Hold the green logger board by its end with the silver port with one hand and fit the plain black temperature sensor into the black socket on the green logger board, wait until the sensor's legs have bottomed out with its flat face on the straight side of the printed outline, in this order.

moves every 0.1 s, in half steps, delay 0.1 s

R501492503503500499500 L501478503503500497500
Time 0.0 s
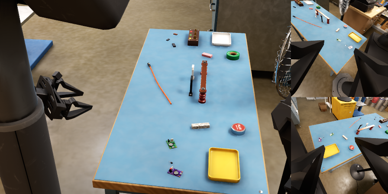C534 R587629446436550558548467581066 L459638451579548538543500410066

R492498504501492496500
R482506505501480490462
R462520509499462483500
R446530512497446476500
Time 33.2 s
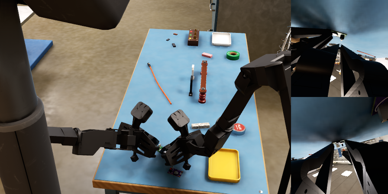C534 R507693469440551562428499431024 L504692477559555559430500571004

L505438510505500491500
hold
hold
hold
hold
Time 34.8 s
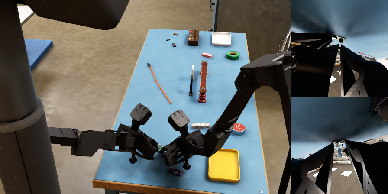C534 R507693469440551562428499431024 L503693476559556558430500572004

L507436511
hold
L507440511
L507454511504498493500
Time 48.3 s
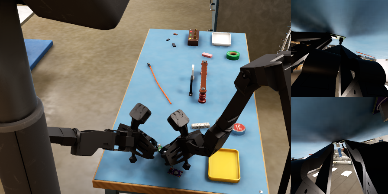C534 R507693469440551562428499431024 L503693477560555558430500572000

L509402497506502489500
L503388490
L492386487505502491540
L466392481504500495500
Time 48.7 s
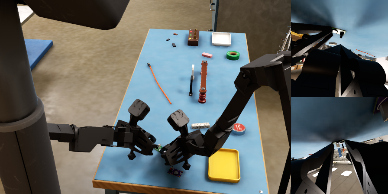C534 R507693469440551562428499431024 L502689476560555558430501571000

L443394476500498500500
L425394470500498500500
L418394466499498502500
L416396467500498500500
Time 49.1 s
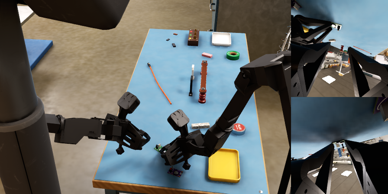C534 R507693469440551562428499431024 L492680472557559557430500571040

L417400470500498500500
L428410475
L443422480
L464436489
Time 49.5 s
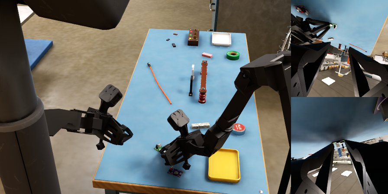C534 R507693469440551562428499431024 L480672466555562556430499571040

hold
hold
hold
R500496506501500503519
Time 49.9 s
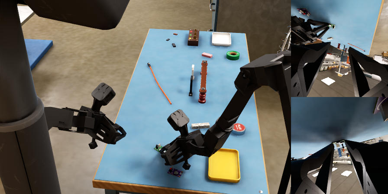C534 R507693469440551562428499431024 L477670464555562556429498571040

hold
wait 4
R505494512
R507484511501506503500
R510470509503506503500
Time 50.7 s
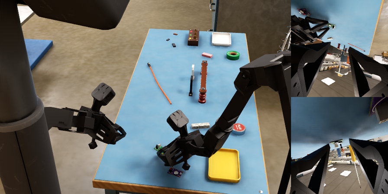C534 R506693468439551561429499430043 L477670464555562556429498571040

R514452502
R520434496
R527424488506502506500
R537422482508504507500
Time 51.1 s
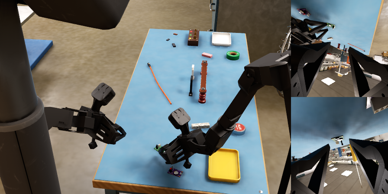C534 R508690468440551562428499431043 L477670464555562556429498571040

R555420471510506509500
R569416461512508510510
R581414456513510512500
R583416457515510513500
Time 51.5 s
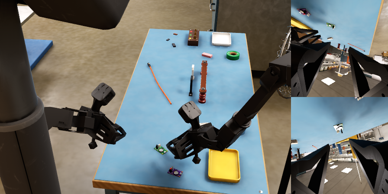C534 R515680463440548564427499432051 L477670464555562556429498571040

R570426465515510513500
R554440475513508511500
R531458487
R516472495
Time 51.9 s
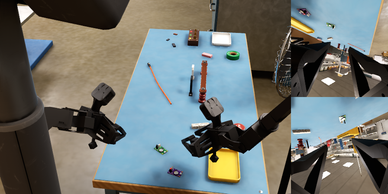C534 R526669457441540570424500435053 L477670464555562556429498571040

hold
hold
hold
R503490503
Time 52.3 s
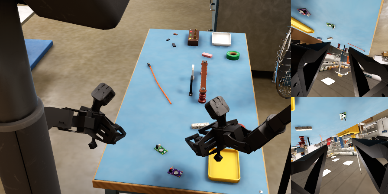C534 R528667455441539571423500436053 L477670464555562556429498571040

hold
hold
hold
hold
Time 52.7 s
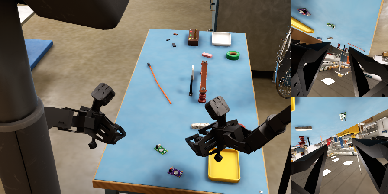C534 R528667455441539571423500436053 L477670464555562556429498571040

hold
hold
hold
hold
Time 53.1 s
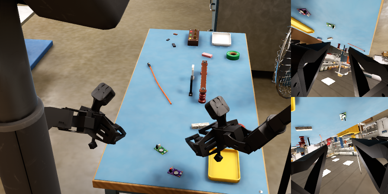C534 R528667455441539571423500436053 L477670464555562556429498571040

done
